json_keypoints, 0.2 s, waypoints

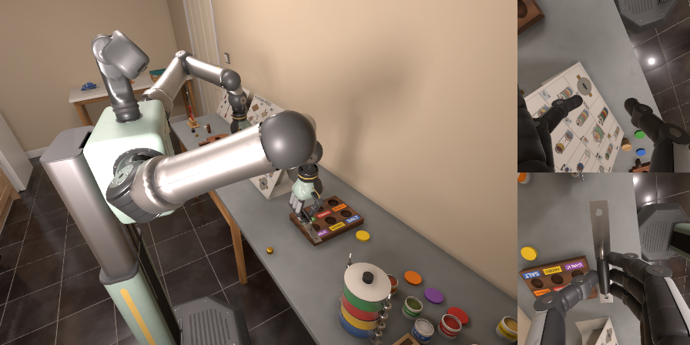R 511 -156 1044, 0 1 -100, -100 -3 0, 10, tips 0 -15 144, 23 13 146, 0 13 146, -23 12 146. L 412 299 1074, 0 0 -100, -93 37 0, 53, tips 0 36 145, 23 -101 131, 0 -35 146, -23 -103 129. Base. Camera 210 -784 1665, 20 81 -55, 96 -28 -7
{"right": {"points": [510.6, -156.6, 1163.6, 525.7, -155.2, 1043.6, 495.6, -156.1, 1043.6], "thumb": [0.0, -14.6, 143.7], "index": [23.0, 12.7, 146.1], "middle": [0.0, 13.2, 146.4], "ring": [-23.0, 12.3, 145.9]}, "left": {"points": [411.5, 299.5, 1194.1, 378.2, 312.6, 1073.9, 445.5, 285.6, 1074.2], "thumb": [0.0, 35.6, 145.1], "index": [23.0, -100.9, 130.7], "middle": [0.0, -34.6, 146.3], "ring": [-23.0, -102.7, 128.8]}, "base": [0.0, 0.0, 0.000]}

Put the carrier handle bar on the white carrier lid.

{"right": {"points": [518.3, -204.6, 1185.2, 527.3, -203.2, 1065.1, 507.4, -205.0, 1065.3], "thumb": [0.0, 4.2, 134.8], "index": [23.0, 2.9, 142.2], "middle": [0.0, 1.3, 141.5], "ring": [-23.0, 2.5, 142.0]}, "left": {"points": [411.5, 299.1, 1193.9, 378.1, 312.3, 1073.7, 445.6, 285.3, 1074.0], "thumb": [0.0, 35.8, 144.6], "index": [23.0, -102.9, 129.1], "middle": [0.0, -35.1, 146.8], "ring": [-23.0, -102.1, 129.3]}, "base": [0.1, -0.1, 0.000]}
